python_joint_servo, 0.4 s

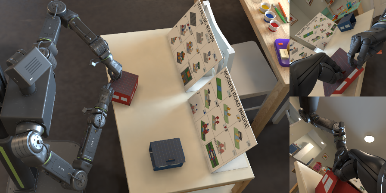R joints 30 12 -72 106 -18 -5 53, 357 226 96, 23 86 -46, 17 43 89, 0, tips 10 35 103, 18 35 101, 5 48 105, -9 35 47, -18 35 43. L joints 104 92 -108 139 72 -55 29, 386 272 109, -5 -2 -100, -92 40 4, 0, tips 14 -34 104, 18 -43 106, 4 -42 105, -10 -40 101, -23 -40 92. Torso joints 600. Base. Camera 437 -871 1680, 6 55 -83, 100 0 7
right.servo_j([0.523, 0.214, -1.251, 1.857, -0.320, -0.083, 0.933])
right.gripper.move(0.000)
right.move_thumb(0.010, 0.035, 0.103)
right.move_index(0.018, 0.035, 0.101)
right.move_middle(0.005, 0.048, 0.105)
right.move_ring(-0.009, 0.035, 0.047)
right.move_little(-0.018, 0.035, 0.043)
left.servo_j([1.808, 1.600, -1.891, 2.421, 1.249, -0.960, 0.513])
left.gripper.move(0.000)
left.move_thumb(0.014, -0.034, 0.104)
left.move_index(0.018, -0.043, 0.106)
left.move_middle(0.004, -0.042, 0.105)
left.move_ring(-0.010, -0.040, 0.101)
left.move_little(-0.023, -0.040, 0.092)
torso.move(0.600)
base.move(0.000, 0.000, 0.000)

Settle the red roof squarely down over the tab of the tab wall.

right.servo_j([0.547, 0.215, -1.262, 1.871, -0.284, -0.121, 0.961])
right.move_thumb(0.021, 0.068, 0.081)
right.move_index(0.015, 0.027, 0.096)
right.move_middle(0.003, 0.024, 0.089)
right.move_ring(-0.009, 0.035, 0.048)
right.move_little(-0.018, 0.035, 0.042)
left.servo_j([1.804, 1.598, -1.895, 2.419, 1.243, -0.959, 0.515])
left.move_thumb(0.019, -0.070, 0.078)
left.move_index(0.015, -0.018, 0.092)
left.move_middle(0.004, -0.032, 0.098)
left.move_ring(-0.010, -0.037, 0.100)
